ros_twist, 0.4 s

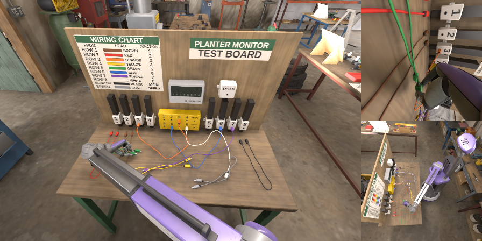R 661 326 903, -26 -74 -62, 95 -32 -2, 0, tips 15 39 121, 16 62 122, 7 32 76, -8 29 68, -17 30 58. Base. Camera 38 157 1692, 72 -14 -67, -19 -98 0

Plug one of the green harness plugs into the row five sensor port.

twist: {linear: {x: 0.027, y: 0.106, z: 0.237}, angular: {x: -0.65, y: 0.14, z: 0.55}}
gripper: {position: 0.000}
thumb: {thumb_x: 0.000, thumb_y: 0.000, thumb_z: 0.000}
index: {index_x: 0.000, index_y: 0.000, index_z: 0.000}
middle: {middle_x: 0.000, middle_y: 0.000, middle_z: -0.009}
ring: {ring_x: 0.000, ring_y: 0.001, ring_z: -0.007}
little: {little_x: -0.001, little_y: 0.003, little_z: -0.004}
cmd_vel: {linear: {x: 0.000, y: 0.000}, angular: {z: 0.000}}
